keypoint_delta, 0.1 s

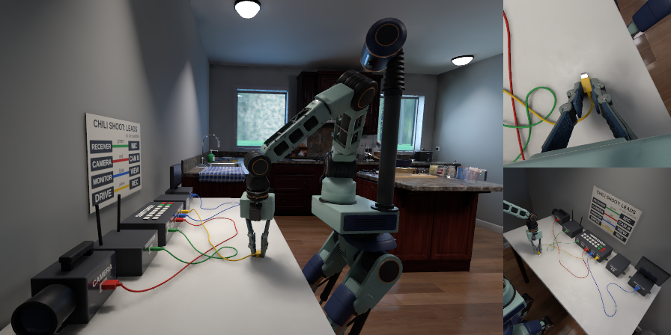R 28 330 747, 4 98 21, 98 0 -19, 17. Base. Camera 352, 0 10 100, 100 -2 0

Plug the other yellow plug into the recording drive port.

R500502500509500498491500502 B500500500
